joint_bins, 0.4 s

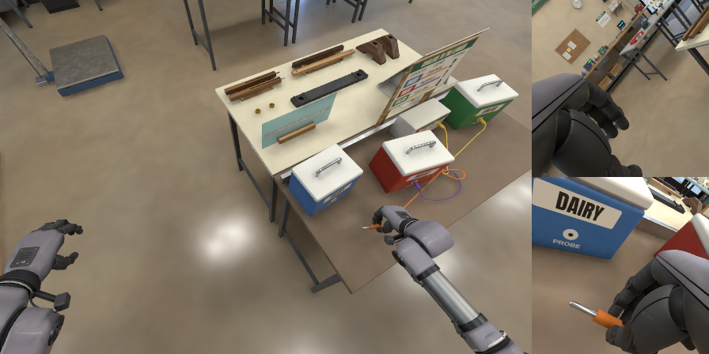R joints -23 38 108 19 -49 33, 379 -453 873, -1 6 -100, 97 -25 -3, 7, tips 14 36 124, 21 59 126, 5 58 125, -12 43 56, -28 40 51. L joints -12 46 126 20 -50 20, 490 394 1075, 38 8 -92, -92 17 -36, 40, tips 15 -19 124, 23 -75 126, 5 -74 125, -13 -75 122, -34 -75 110. Torso joints 563. Base. Head -15 60. Camera 224 -17 1659, 48 -13 -87, -26 -97 0

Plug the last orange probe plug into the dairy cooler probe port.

146 85 123 67 95 173 0 128 128 128 128 128 128 128 128 128 128 128 128 128 128 128 128 128 128 128 128 128 107 128 128 128 128 128 128 128 128 128 128 128 128 128 128 128 128 128 128 128 128 128
